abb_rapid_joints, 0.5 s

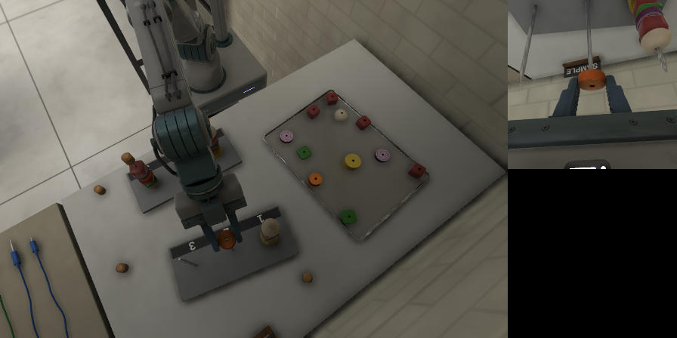R joints 39 27 27 74 -9 45 -5, 701 -220 185, 60 -10 -80, 16 99 0, 34. Torso joints 352. Base. Camera 804 -213 712, -35 20 -92, 51 86 -1
MoveAbsJ [39.1,26.7,27.3,74.3,-9.1,44.7,-4.7], vmax, fine, tool0;
g_MoveTo 34.3;
Set_torso [351.6];
Set_base [0.0,0.0,0.0];

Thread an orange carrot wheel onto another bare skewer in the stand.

MoveAbsJ [39.0,28.1,25.9,82.4,-9.7,35.4,-4.4], vmax, fine, tool0;
g_MoveTo 31.8;
